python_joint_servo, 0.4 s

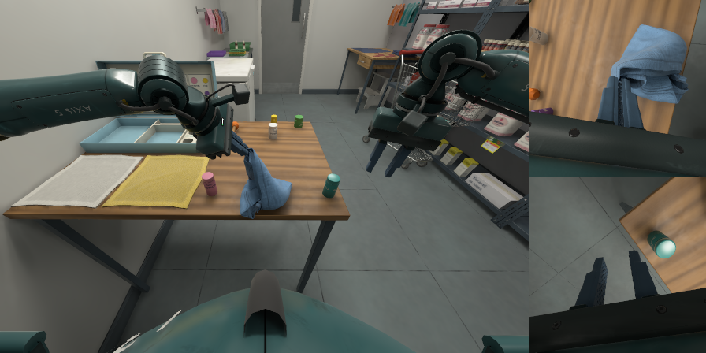R joints 103 58 -84 107 -76 102 -104, 421 -259 159, -2 5 -100, 41 91 4, 28. L joints 106 43 -92 115 -94 60 -20, 479 55 170, 42 -44 -79, -88 0 -47, 2. Torso joints 275. Base. Head 0 42. Camera 113 0 410, 74 0 -67, 0 -100 0
right.servo_j([1.795, 1.013, -1.475, 1.867, -1.319, 1.783, -1.822])
right.gripper.move(0.028)
left.servo_j([1.843, 0.751, -1.603, 2.009, -1.640, 1.042, -0.344])
left.gripper.move(0.002)
torso.move(0.275)
base.move(0.000, 0.000, 0.000)
head.move(0.002, 0.732)

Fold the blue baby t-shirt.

right.servo_j([1.796, 1.013, -1.474, 1.866, -1.318, 1.784, -1.822])
left.servo_j([1.851, 0.724, -1.541, 1.824, -1.441, 1.024, -0.548])
left.gripper.move(0.005)
